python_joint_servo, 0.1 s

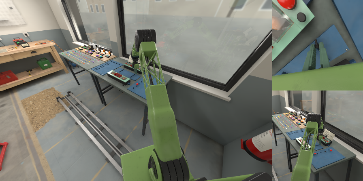R joints 6 51 74 -2 58 75, 1004 -107 847, -8 -1 -100, -98 -16 8, 12. Torso joints 546. Base. Head -16 42. Camera 20 172 1474, 71 -20 -67, -28 -96 0
arm.servo_j([0.107, 0.898, 1.299, -0.026, 1.020, 1.316])
arm.gripper.move(0.012)
torso.move(0.546)
base.move(0.000, 0.000, 0.000)
head.move(-0.279, 0.734)

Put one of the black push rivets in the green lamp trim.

arm.servo_j([0.139, 0.906, 1.284, 0.254, 1.233, 1.115])
arm.gripper.move(0.003)
